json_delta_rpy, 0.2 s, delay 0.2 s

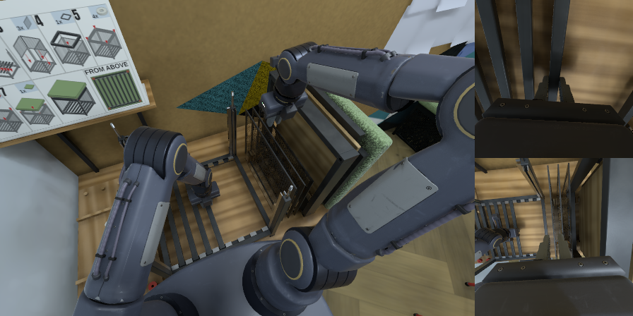R 427 -306 416, 26 -2 -97, 0 -100 2, 16. L 420 -51 44, 0 0 -100, 0 -100 0, 20. Base. Camera 39 -29 881, 53 -22 -82, -38 -92 0

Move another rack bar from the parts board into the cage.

{"left": {"position": {"x": 0.4, "y": 0.0, "z": 0.6}, "grip": 0.32}}
